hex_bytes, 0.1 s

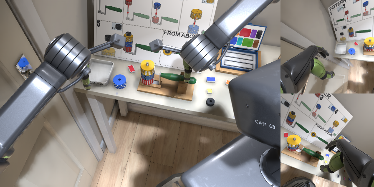R 131 614 468, 0 100 1, 30 -1 95, 63, tips 15 8 125, 24 85 126, 6 85 126, -10 40 66, -22 39 60. L -169 539 397, 0 100 1, 41 1 -91, 62, tips 15 -8 125, 24 -85 125, 6 -85 125, -10 -40 66, -21 -39 60. Base. Camera 1567, -3 85 53, 100 3 0

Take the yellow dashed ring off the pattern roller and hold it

91A8447C18097FF6CB58D8008008008008008008008008008008008008008008008008008008008008005AF800800800800800800800800800800800800800800800800800800
